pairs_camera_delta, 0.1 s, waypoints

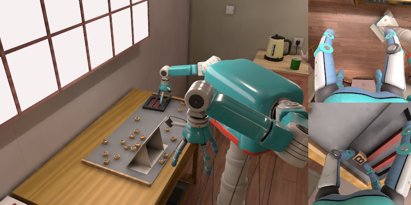R 76 -29 2082, -1 87 50, -95 -17 28, 31, tips 0 -23 123, 96 0 108, 0 22 123, -96 0 108. L 127 167 878, 2 87 50, -39 -45 80, 126, tips 0 73 123, 73 0 123, 0 -73 123, -73 0 123. Base. Camera 1043, -2 -87 -49

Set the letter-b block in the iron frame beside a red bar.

R: position x=+1 y=+0 z=+0 rotation rx=+0.1 ry=-0.4 rz=+0.7 grip=+8 thumb thumb_x=+0 thumb_y=-3 thumb_z=+0 index index_x=+2 index_y=+0 index_z=-2 middle middle_x=+0 middle_y=+4 middle_z=+0 ring ring_x=-2 ring_y=+0 ring_z=-2 | L: position x=-1 y=+1 z=+0 rotation rx=-0.1 ry=+0.0 rz=+0.0
